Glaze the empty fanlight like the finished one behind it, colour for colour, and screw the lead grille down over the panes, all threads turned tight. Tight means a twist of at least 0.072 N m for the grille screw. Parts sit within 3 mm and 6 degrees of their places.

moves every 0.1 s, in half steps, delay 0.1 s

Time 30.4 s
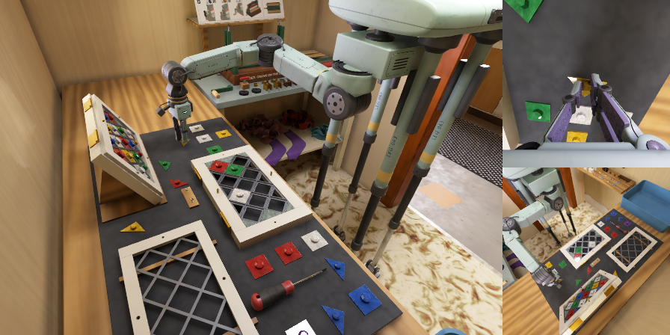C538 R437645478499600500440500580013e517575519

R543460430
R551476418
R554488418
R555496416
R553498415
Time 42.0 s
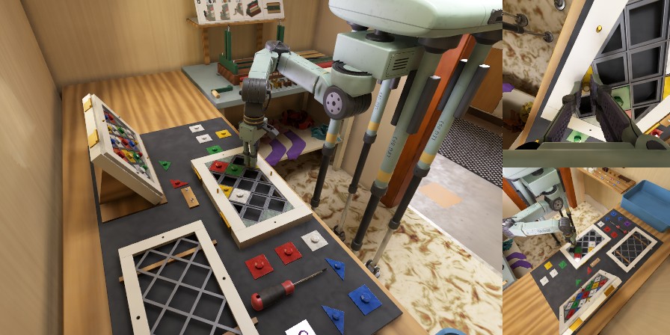C538 R503643438500600500445500416013e524583526

hold
hold
R500500500500500500510
hold
hold
hold
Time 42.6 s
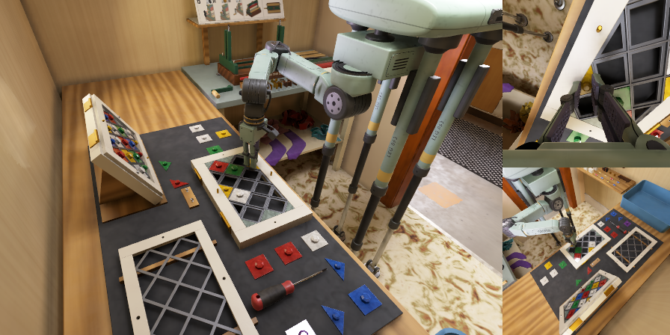C538 R503643438500600500445500416024e524583526

hold
hold
R500492500
R500482500
R489474509500500500510
R473472525
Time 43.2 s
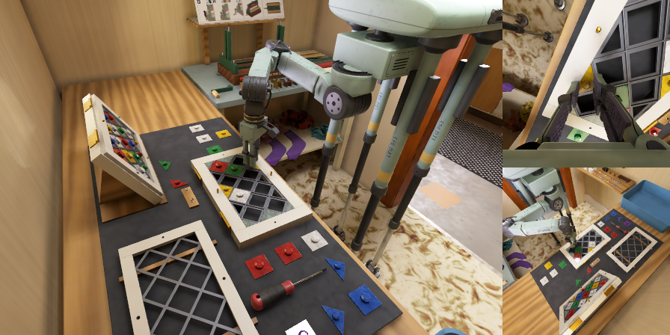C538 R503641439500600500446500416024e524582526

R453478542
R435486557
R425494564
R421498569
R422504567
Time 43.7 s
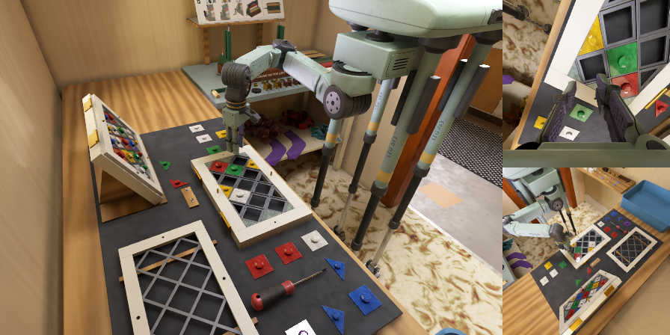C538 R487637452500600500445500416034e531582530

R421508569
R430516560
R442524550
R461528531
R478530517
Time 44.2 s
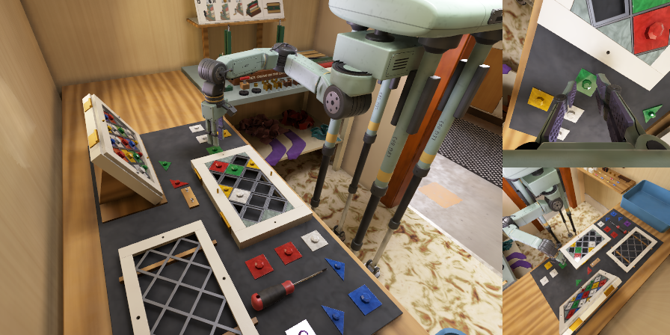C538 R469641468501600500445500416034e533586532

R494524505
R499514502
R501506498
hold
hold
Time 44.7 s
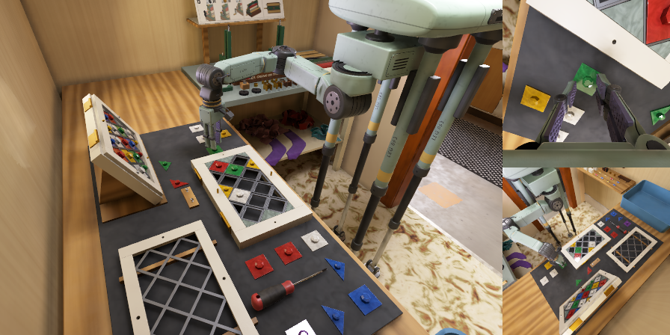C538 R468645469500600500445500416034e532588532

hold
R498512499
R498524496497500500500
R500524497
R501516498
